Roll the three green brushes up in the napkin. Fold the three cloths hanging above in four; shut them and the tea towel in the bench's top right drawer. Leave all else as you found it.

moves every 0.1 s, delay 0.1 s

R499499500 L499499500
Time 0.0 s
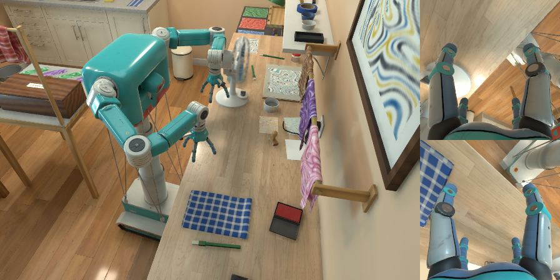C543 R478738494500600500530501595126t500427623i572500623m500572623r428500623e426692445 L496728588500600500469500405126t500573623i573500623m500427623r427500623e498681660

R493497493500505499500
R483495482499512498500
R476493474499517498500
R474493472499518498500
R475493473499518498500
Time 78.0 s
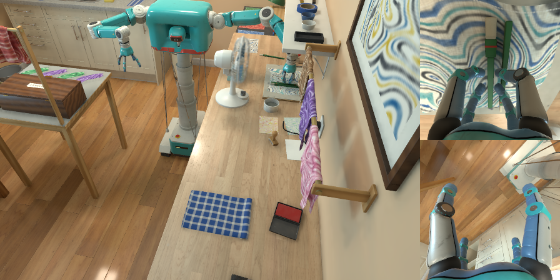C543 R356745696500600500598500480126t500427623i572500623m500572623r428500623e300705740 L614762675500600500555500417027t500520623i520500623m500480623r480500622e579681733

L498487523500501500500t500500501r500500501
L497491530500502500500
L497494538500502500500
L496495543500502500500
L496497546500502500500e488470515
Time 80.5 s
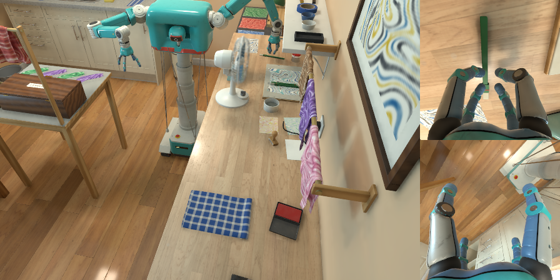C543 R356745697500600500598500480126t500427623i572500623m500572623r428500623e300705740 L603762772500600500541500409027t500520623i520500623m500480623r480500623e564647768

hold
hold
hold
hold
L500504500
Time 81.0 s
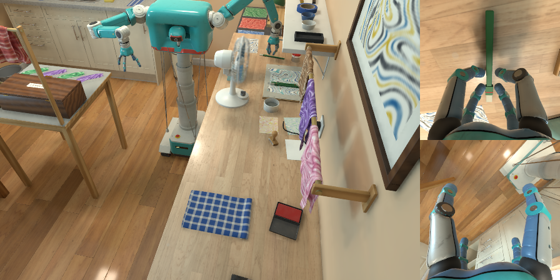C543 R356745697500600500598500480126t500427623i572500623m500572623r428500623e300705740 L603764774500600500541501409027t500520623i520500623m500480623r480500623e566649768

L500509500
L501511500e507508496
L501510501e507508495
L500510501e506508496
L500509500
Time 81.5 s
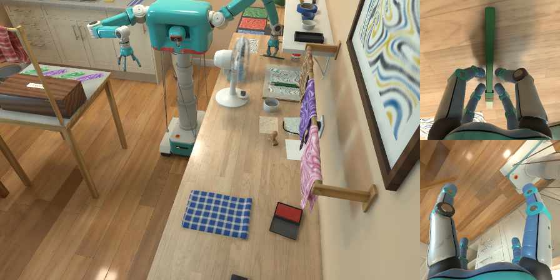C543 R356745697500600500598500480126t500427623i572500623m500572623r428500623e300705740 L603769775500600500542501409027t500520623i520500623m500480623r480500623e568652766

L500506501
hold
L500501501r499500500
hold
Lt500495500i496500500m500503501r504500500
Lm500504501
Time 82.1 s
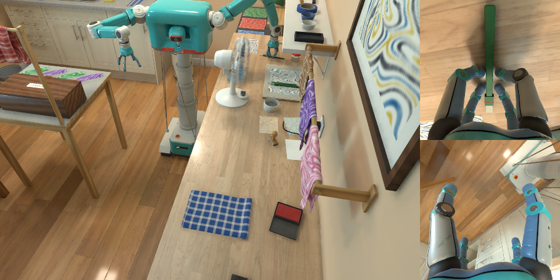C543 R356745697500600500598500480126t500427623i572500623m500572623r428500623e300705740 L603771774500600500541500409027t500520623i520500623m500480623r480500623e569654766

Lt500494499i495500500m500504500r505500500
L500501500500500500500t500494500i495500500m500505500r505500500
Lt500499500i500500499m500505500r505500500
Lt500498499i497500499m500503499r503500499
Lt500495497i491500496m500508496r507500496
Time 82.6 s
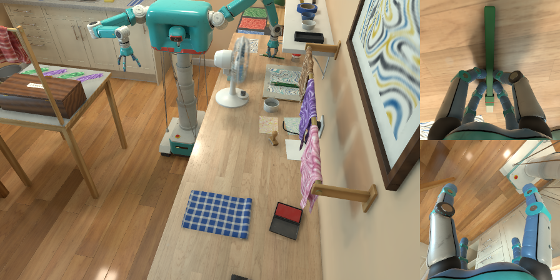C543 R356745697500600500598500480126t500427623i572500623m500572623r428500623e300705740 L603771775500600500541500409019t500516624i517500623m500483624r485500624e569653766

Lt500491495i486500494m500512494r511500494
Lt500491495i486500493m500513493r512500493
L500501500m500512494
Li488500494r511500494
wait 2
L500497500
L500493500
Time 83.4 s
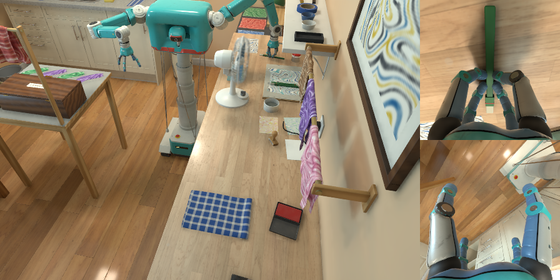C543 R356745697500600500598500480126t500427623i572500623m500572623r428500623e300705740 L603771775500600500541500409016t500514622i515500622m500485622r486500622e569654766

L500489500
L499488499
L500487496
L502487493
L502485489
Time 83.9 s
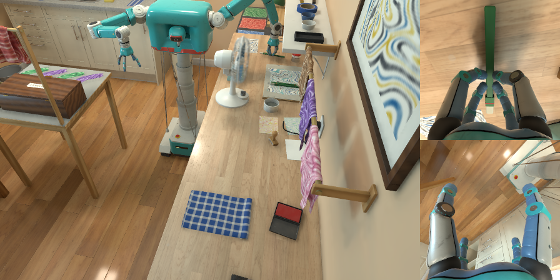C543 R356745697500600500598500480126t500427623i572500623m500572623r428500623e300705740 L603766774500600500542500409016t500514622i515500623m500485622r486500622e567650766

L502485484
L503485478
L504486473
L504488468500499500500
L504491463500498500500
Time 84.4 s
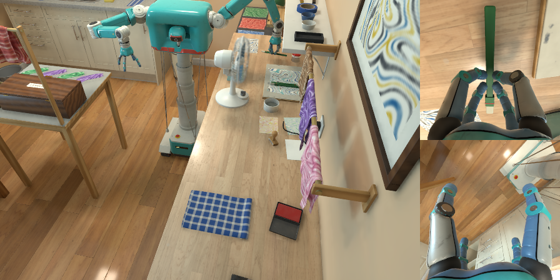C543 R356745697500600500598500480126t500427623i572500623m500572623r428500623e300705740 L605759764500600500541500409016t500514622i515500623m500485622r486500622e564645760

L504495459500497500500
L504497457499497500500
L504498456499497500500
L504498456
L504498455500498500500
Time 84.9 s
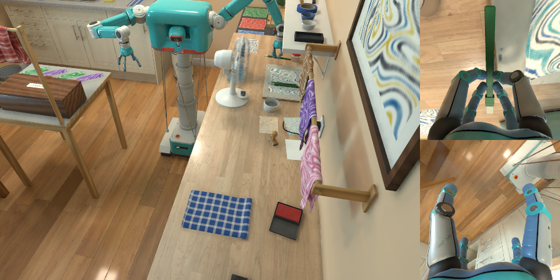C543 R356745697500600500598500480126t500427623i572500623m500572623r428500623e300705740 L607757742500600500546500411016t500514622i515500623m500485622r486500622e564645750

L503498454500497500500
L504498455499497500500
L504498455499497500500
L504498456500497500500
L503498455500497500500
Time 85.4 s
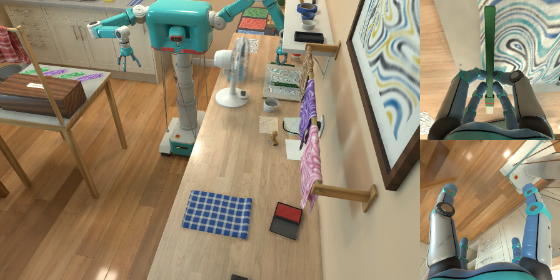C543 R356745697500600500598500480126t500427623i572500623m500572623r428500623e300705740 L609756718500600500550500414016t500514622i515500623m500485622r486500622e566649740

L504498456499497500500
L504499458i488501494m501511494r510501495
L503500461500498500500
L503501464500497500500
L503502470
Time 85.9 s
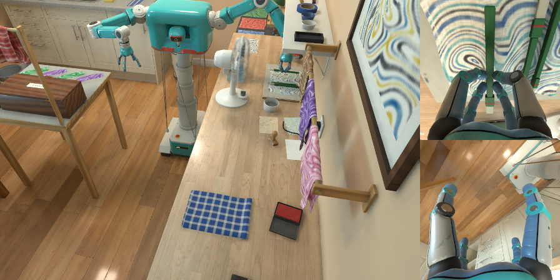C543 R356745697500600500598500480126t500427623i572500623m500572623r428500623e300705740 L612756694500600500554500416016t500514622i515500623m500485622r486500622e570658734

L503503477i488501494m501511495r510501495
L503505482
L502506486
L502506489i488501494m501511495r510501495
L501506492i488501494m501511495r510501495
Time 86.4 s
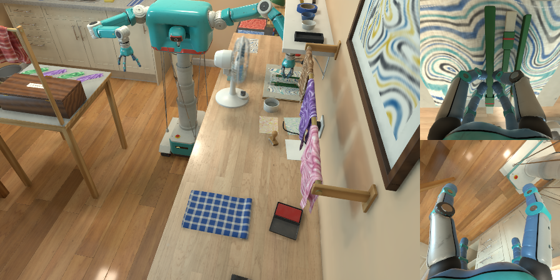C543 R356745697500600500598500480126t500427623i572500623m500572623r428500623e300705740 L613759682500600500556500417016t500514622i515500623m500485622r486500622e577671735

L501507494i488501494m501511495r510501495
L501507496i488501494m501511495r510501495
L501507497i488501494m501511495r510501495
L500507499i488501494m501511494r510501495
L500504500i488501494m501511494r510501495
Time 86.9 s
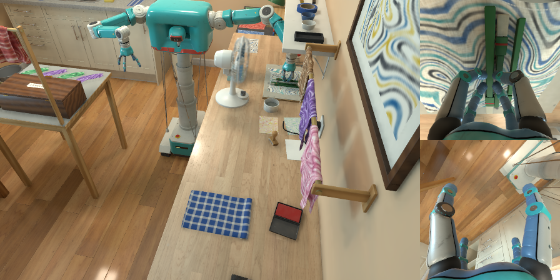C543 R356745696500600500598500480126t500427623i572500623m500572623r428500623e300705740 L614763679500600500556500417016t500514622i515500623m500485622r486500622e580681736

Li487501494m501511495r510501495
L500499500i487501494m501511495r510501495
Li487501494m502511495r510501495
Lt500494497i490501495m501509496r508501496
Lt500498499i497500499m500503499r503500499
Lt500501500i501500500m500499500r499500500
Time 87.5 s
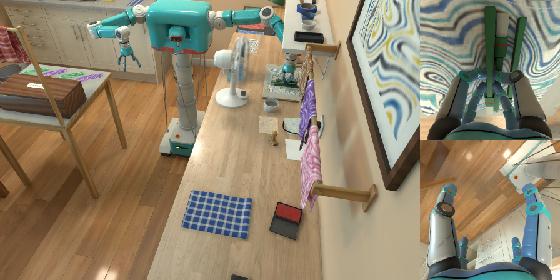C543 R356745696500600500598500480126t500427623i572500623m500572623r428500623e300705740 L614765679500600500556500417016t500514623i515500623m500485622r486500622e580683736

Lt500502500i502500500m500498500r498500500
Lt500503500i503500500m500497500r497500500
Lt500503500r497500500
Li502500500m500498500
Lt500502500
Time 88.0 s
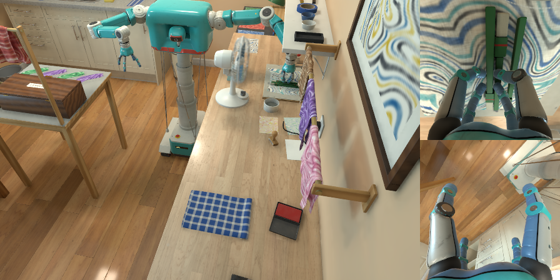C543 R356745696500600500598500480126t500427623i572500623m500572623r428500623e300705740 L614765678500600500556500417024t500518623i519500623m500481623r482500623e580683736

Li501500500r498500500
Li501500500m500499500
Lt500501500i501500500
hold
Li501500500
L500498501
L500493501
L500488501
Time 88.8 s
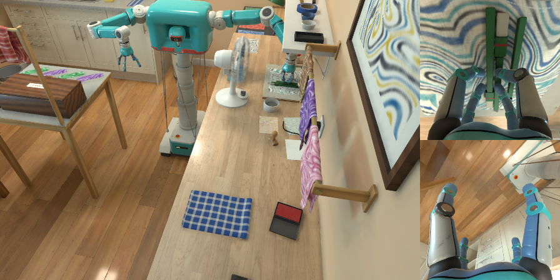C543 R356745696500600500598500480126t500427623i572500623m500572623r428500623e300705740 L614765679500600500556500417027t500520623i520500623m500480623r480500623e580682736

L500485501
L500486500500501500500t500505500i505500500m500495500r495500500
L499488497500507500500t500513500i513500500m500487500r486500500
L498489496500514500500t500515500i515500500m500484500r484500500
L497490495500517500500
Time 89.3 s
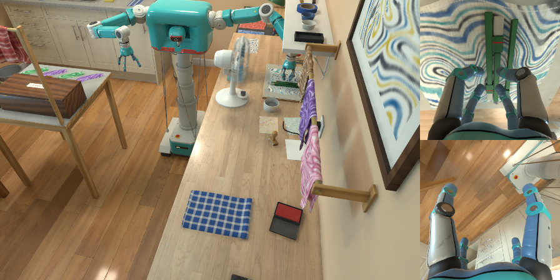C543 R356745697500600500598500480126t500427623i572500623m500572623r428500623e300705740 L614758678500600500552500415037t500526623i525500623m500475623r475500623e579677736

L497490494500518500500r494500500
L497490494500518500500
L497490495500517500500
L498490495500517500500
L498490495500518500500
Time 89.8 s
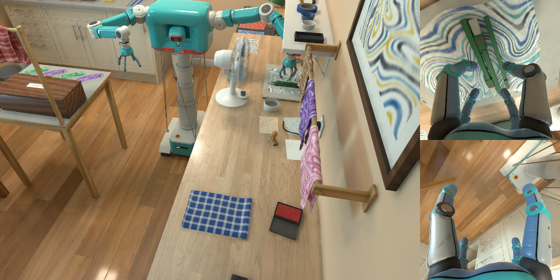C543 R356745696500600500598500480126t500427623i572500623m500572623r428500623e300705740 L612754675500600500522500403060t500536623i536500623m500463623r464500623e579677735

L497491494500518500500
L497490494500518500500
L497490495500517500500
L498491495500516500500
L499494497500510500500
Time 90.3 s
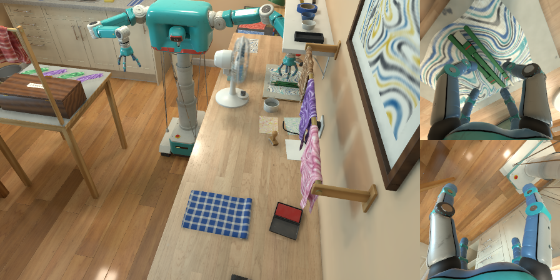C543 R356745696500600500598500480126t500427623i572500623m500572623r428500623e300705740 L611749671500600500489500401060t500536623i536500623m500463623r464500623e579679735

hold
hold
Lt500501500i501500500r499500501
Lt500506502i508500501m500495502r490500502
Lt500517503i526500501m500483503r472500501
Lt500527502i545500494m500473502r456500494
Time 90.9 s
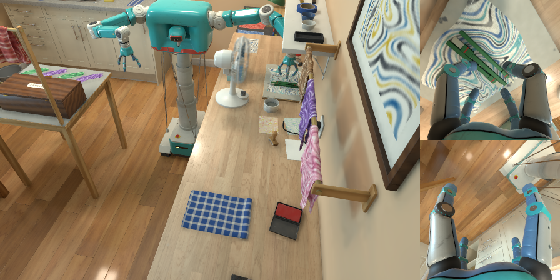C543 R356745696500600500598500480126t500427623i572500623m500572623r428500623e300705740 L610748670500600500480500402063t500538623i538500623m500462623r461500624e579679734

Lt500528498i550500484m500471498r451500484
Lt500519497i534500485m500480497r467500485
Lt500510497r485500490
Li507500495r494500495
Lt500501500
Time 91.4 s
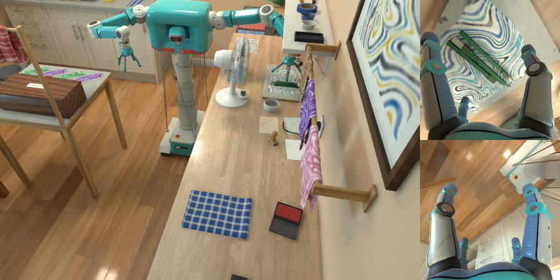C543 R356745696500600500598500480126t500427623i572500623m500572623r428500623e300705740 L610748670500600500481500402126t500572623i593500611m500429624r407500612e579679734

L500499500t500495501m500504500
L500500498t500486500m500512500r499500499
L499502495t500488500
L499503494t500491499m500510499
L499503494t500494500m500510500
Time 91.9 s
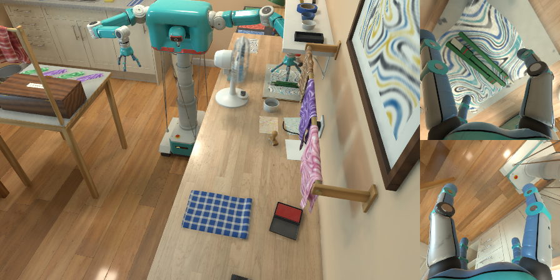C543 R356745697500600500598500480126t500427623i572500623m500572623r428500623e300705740 L610748669500600500481500402109t500561624i595500609m500438624r404500609e580682734

L499503494t500495500m500511500
L499503494t500495500m500512500
L500503494t500494500m500511500
L500503495t500493500m500512500
L499502494t500492500m500512500
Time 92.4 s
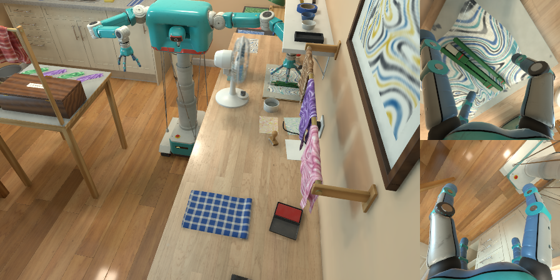C543 R356745696500600500598500480126t500427623i572500623m500572623r428500623e300705740 L610751666500600500481500402085t500552623i595500609m500454623r404500608e580688731

L499502494t500492500m500512500
L499503494t500492500m500512500
L499503494t500489500m500513500
L499502494t500488500m500513500
L499502494t500488500m500506500
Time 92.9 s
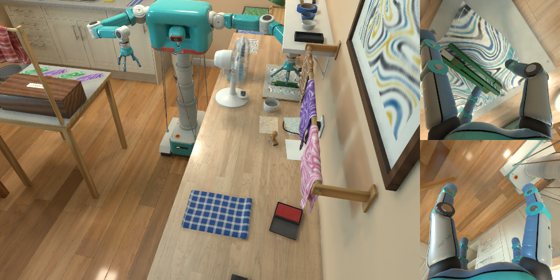C543 R356745696500600500598500480126t500427623i572500623m500572623r428500623e300705740 L609753662500600500480500402055t500539623i595500609m500471624r404500608e579692728

L499503494t500487500m500505500
L500503494t500492500m500503499
L500503494t500497498i500500499m500509497r501500501
L499502494t500496500i501500499m500501500r499500500
L499503494t500497499m500503499r500500501
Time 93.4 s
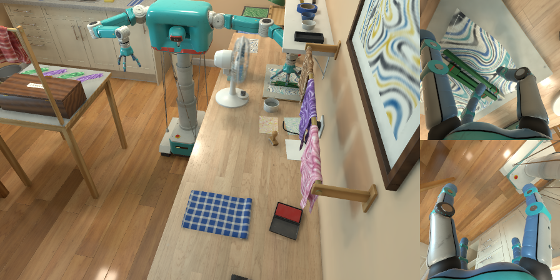C543 R356745696500600500598500480126t500427623i572500623m500572623r428500623e300705740 L609755658500600500480500402029t500524623i595500610m500481623r404500609e578696724

L499503494t500493498i500500499m500506497r503500503
L500503494t500499500i502500498m500499500r501500500
L499502495t500500501i503500497m500496501r499500499
L499502495i502500498m500495502
L500503496i502500498r497500497
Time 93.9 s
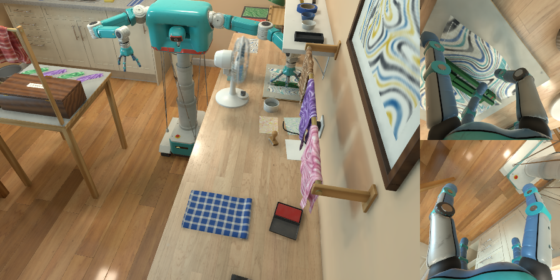C543 R356745696500600500598500480126t500427623i572500623m500572623r428500623e300705740 L608757655500600500480500402023t500520622i593500611m500483622r406500610e576699720

L500503497
L500503498i502500498
L500503499i502500498
L500503500i502500498r497500497
L500503500
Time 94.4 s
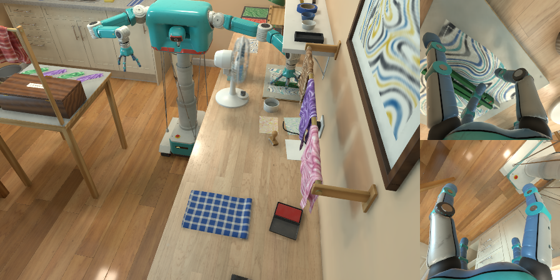C543 R356745696500600500598500480126t500427623i572500623m500572623r428500623e300705740 L608759653500600500480500402026t500520623i591500613m500481623r406500610e575700717

L500503500
L500502500
L500502501
L500503501
L500503500
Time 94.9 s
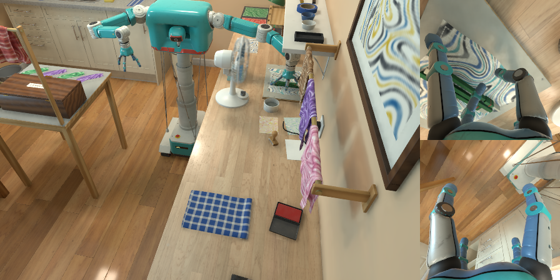C543 R356745696500600500598500480126t500427623i572500623m500572623r428500623e300705740 L608761653500600500480500402026t500520623i590500614m500481623r406500610e574701717

L500503500
L500503500
L500503500
L500503500
hold
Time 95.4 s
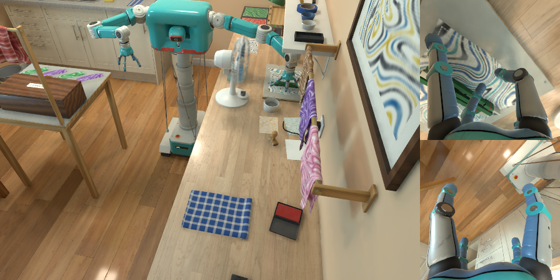C543 R356745696500600500598500480126t500427623i572500623m500572623r428500623e300705740 L608763653500600500480500402026t500520623i590500614m500481623r406500610e574703716

hold
hold
L500500501
L500502501
L500504501
L501504501
